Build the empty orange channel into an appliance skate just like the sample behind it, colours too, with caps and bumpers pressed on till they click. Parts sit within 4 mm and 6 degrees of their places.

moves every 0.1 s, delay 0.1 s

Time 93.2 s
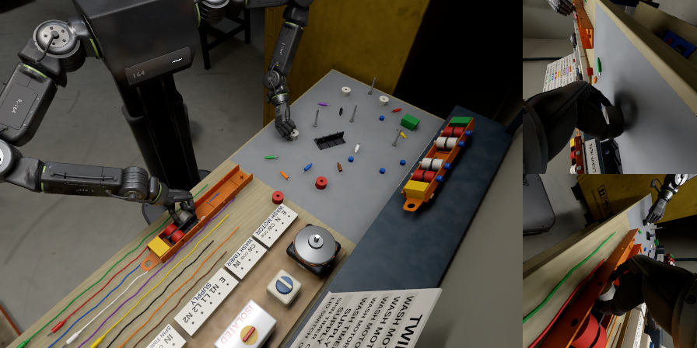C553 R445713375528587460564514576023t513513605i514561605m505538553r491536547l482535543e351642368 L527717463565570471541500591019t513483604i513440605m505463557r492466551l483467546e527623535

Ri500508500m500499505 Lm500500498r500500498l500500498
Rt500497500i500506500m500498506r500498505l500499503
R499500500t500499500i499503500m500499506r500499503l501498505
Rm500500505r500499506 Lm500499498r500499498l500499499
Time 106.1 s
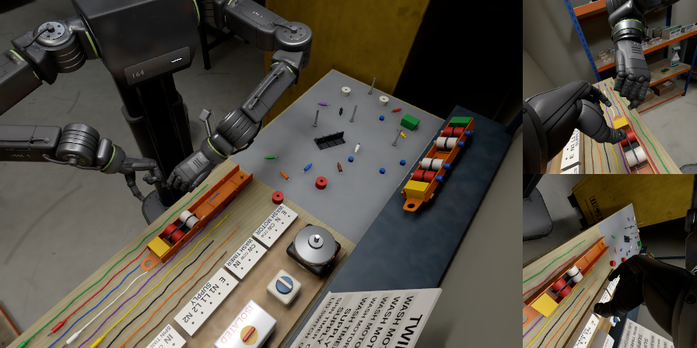C553 R433667366528588461564514576030t513510605i512568605m505536562r491534556l482533550e335620373 L450661370458589517561514578031t513491605i513431605m505463562r492466555l482467550e520618447

R503498505499500500500 B490540500
B487550500
B485556500
R500499502 B484558499
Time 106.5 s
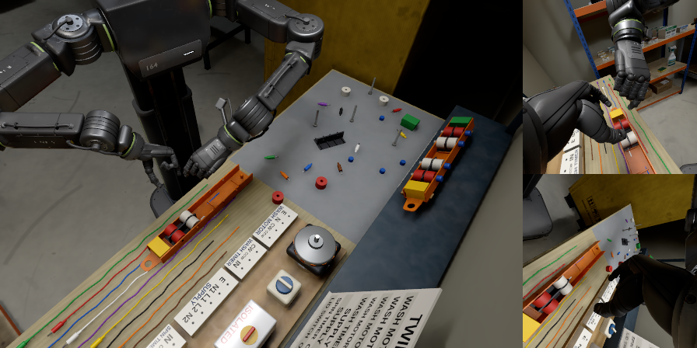C553 R445667381528587460564514576030t513510605i512568605m505536562r491534556l482533550e349620389 L463661385458589517561514578031t513491605i513431605m505463562r492466555l482467550e533618463

B485555499
B487548500
B490538500
B493526500
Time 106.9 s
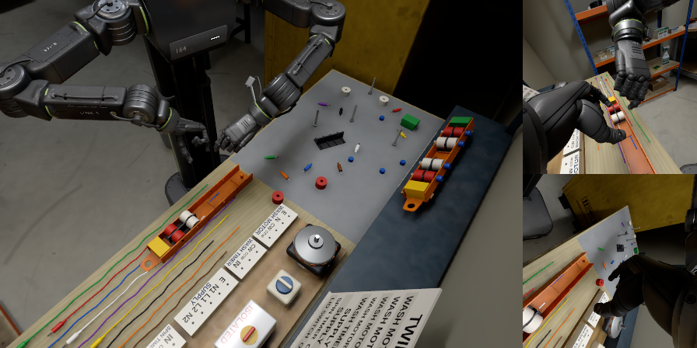C553 R460667400528587460564514576030t513510605i512568605m505536562r491534556l482533550e362620406 L478660403458589517561515577031t513491605i513431605m505463562r492466555l482467550e547618479

B497512500
hold
hold
hold
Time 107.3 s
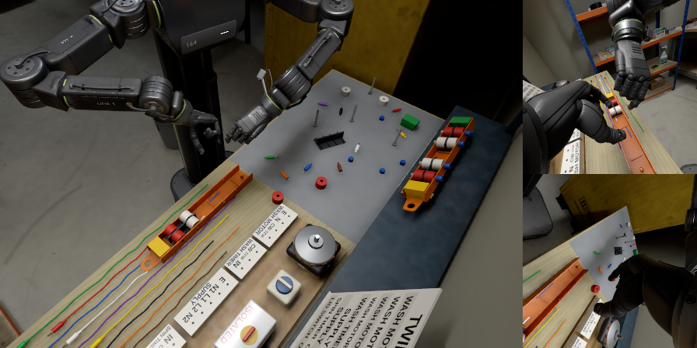C553 R463667403528587460564514576030t513510605i512568605m505536562r491534556l482533550e364620408 L481661406458589517562514577031t513491605i513431605m505463562r492466555l482467550e548618481

hold
hold
hold
hold
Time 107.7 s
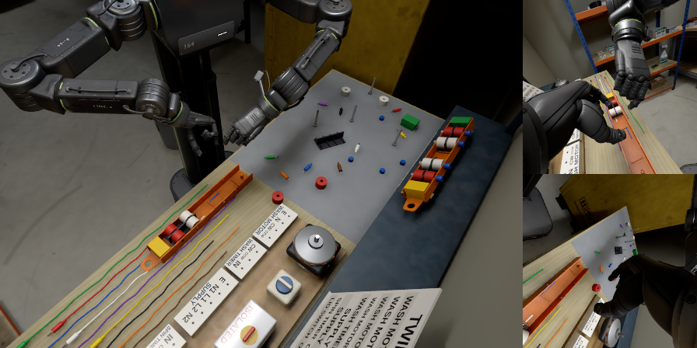C553 R463667403528587460564514576030t513510605i512568605m505536562r491534556l482533550e364620408 L481661406458589517562514577031t513491605i513431605m505463562r492466555l482467550e549618481

hold
hold
hold
hold
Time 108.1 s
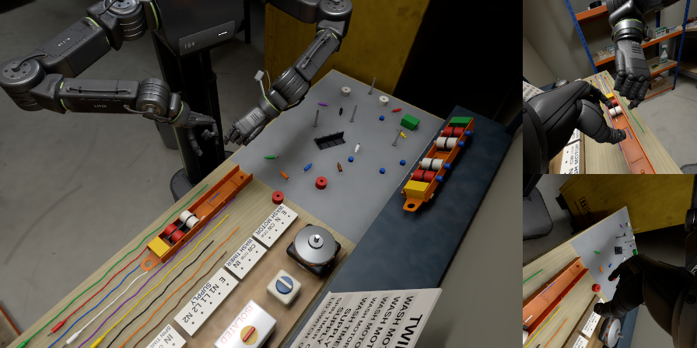C553 R463667402528587460564514576030t513510605i512568605m505536562r491534556l482533550e364620408 L480661406458589517562514577031t513491605i513431605m505463562r492466555l482467550e549618481

hold
R500502502e501504499 L500502502e499505500
R500509501e501510499 L500509501e499510499
R500517501e501518499 L500517501e499518499
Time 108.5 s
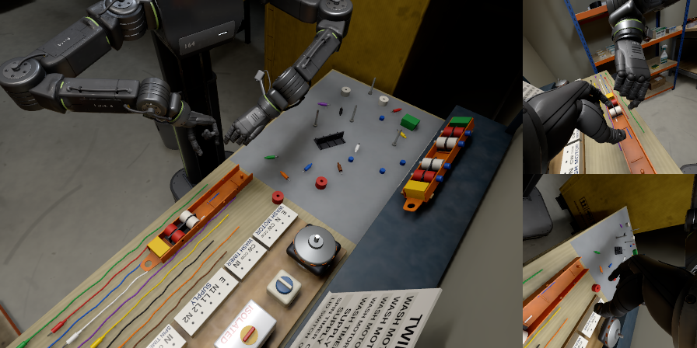C553 R463667403528587460564514576030t513510605i512568605m505536562r491534556l482533550e364621408 L481661406458589517562514577031t513491605i513431605m505463562r492466555l482467550e549619481

R500525501e501526499 L500525501e499526499
R501532502e501531499 L500531502e499533499
R501537502e502534499 L500537502e499537499
R500537502e501535499 L500537502e499537500
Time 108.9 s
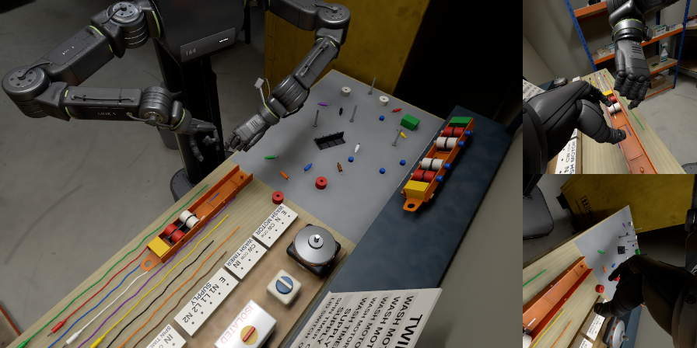C553 R463676403528587460564514576030t513510605i512568605m505536562r491534556l482533550e364630408 L480669406458589517562514577031t513491605i513431605m505463562r492466555l482467550e549628481

R500534501e501533500 L500534502e499535499
R500527501e501529500 L500528502e500529499
R500526501e501528499 L500527502e499528499
R500527502e501529499 L501527502e499529499
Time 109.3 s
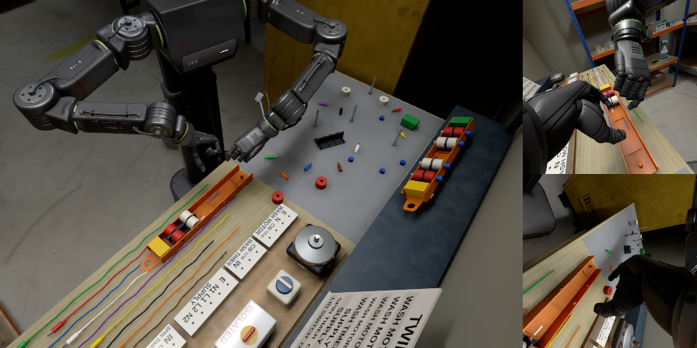C553 R463686402528587460564514576030t513510605i512568605m505536562r491534556l482533550e364639408 L480680406458589517562514577031t513491605i513431605m505463562r492466555l482467550e548637481

R500529502e501530499 L501529502e499531499
R500530502e501531499 L501529501e499532499
R500528501e501531499 L500528501e499531499
R500524501e501530499 L500524501e499528499
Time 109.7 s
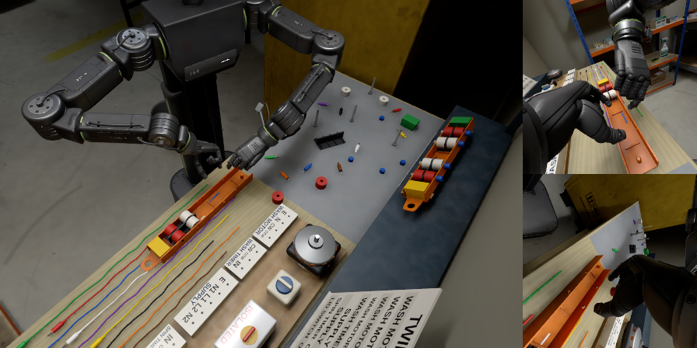C553 R463695403528587460564514576030t513510605i512568605m505536562r491534556l482533550e364649408 L481689406458589517562514577031t513491605i513431605m505463562r492466555l482467550e549647481

R500517501e501522499 L500517502e499521499
L500509502
hold
hold
